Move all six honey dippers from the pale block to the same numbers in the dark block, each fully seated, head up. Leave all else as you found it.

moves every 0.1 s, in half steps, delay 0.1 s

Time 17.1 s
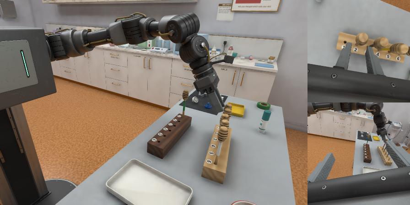C525 R436517314552512585581460456110e347546259 L561567387549584477458500409031e482508446

L530500483
L521498490
L510498497500500498500
hold
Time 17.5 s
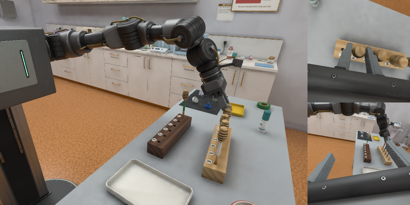C525 R436517313552512585581460456110e347546259 L566568384549584477458499409028e480512433

hold
L500500500500500500472
hold
hold
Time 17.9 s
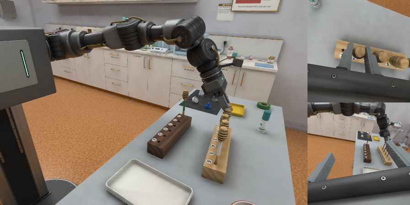C525 R436517314552512585581460456110e347546259 L566568384549584477458500409024e480512433

hold
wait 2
L500482500
L500462500
L500442500
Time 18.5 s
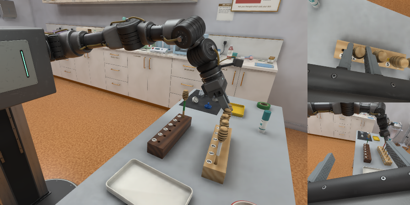C525 R436517314552512585581460456110e347546259 L566567384549584477458500409024e480512432

L496438502
L481450510
L466464521502502500500
L451476534500506500500e525460625
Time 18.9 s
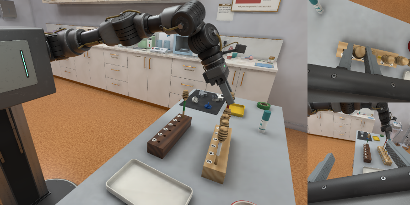C525 R435517313552512585581460456110e347546259 L565557384549584477458500409024e477506430

L434486544500508502500
L417494549500508502500
L407498552500508502500
L405502554500508502500
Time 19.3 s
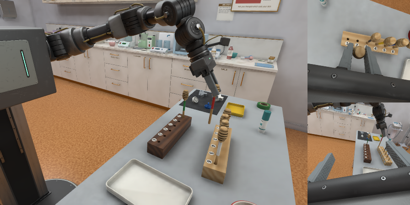C525 R436517314552512585581460456110e347546259 L553553391549584475454501411024e481500455

L405506558500508502500e492496608
L413512555500508502500e486488591
L436524539500506502500e488494565
L460534521
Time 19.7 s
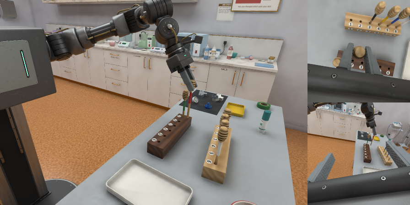C525 R436517314552512585581460456110e347546259 L535554402548583473450501414024e480499476

L483528507502502504500
hold
hold
hold
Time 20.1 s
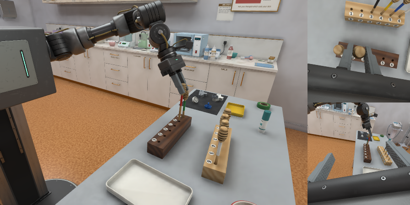C525 R436517314552512585581460456110e347546259 L530558404546584472448500415024e479500481

hold
hold
hold
L500504500498500498500
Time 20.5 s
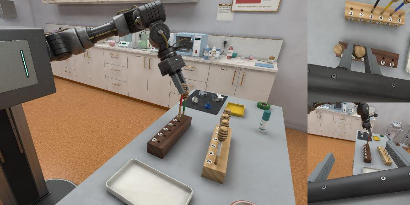C525 R435517314552512585581460456110e347546259 L530558404546584472448500415024e479500481

L500508502
L500512502498500498500
L500512500
L498512500
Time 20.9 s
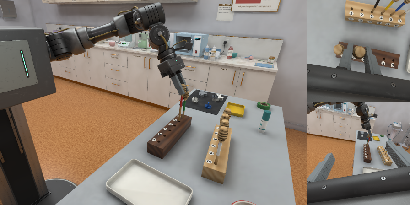C525 R435517314552512585581460456110e347546259 L530560405547584471448500415024e480501482

L498512500
L500512500
L500514500
L500514500
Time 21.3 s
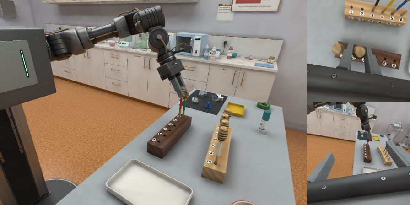C525 R435517314552512585581460456110e347546259 L530562405547583471448500415024e480502482

L500512500
L500512500
L500512500
L500512500
